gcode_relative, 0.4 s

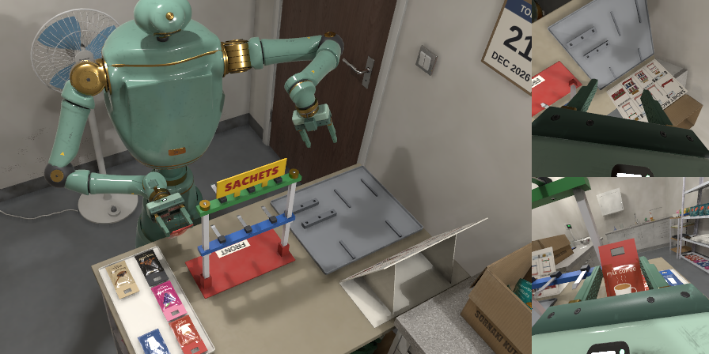R 469 -77 231, 98 17 4, 17 -98 -1, 65. L 381 416 387, 21 37 -90, 45 79 43, 77. Base. Camera 1556 -291 1543, -65 29 -70, 35 94 7

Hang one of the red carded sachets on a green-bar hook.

T1 G91 G1 X-53.3 Y59.0 Z58.1 A3.9 B-20.8 C-1.0 S63.0
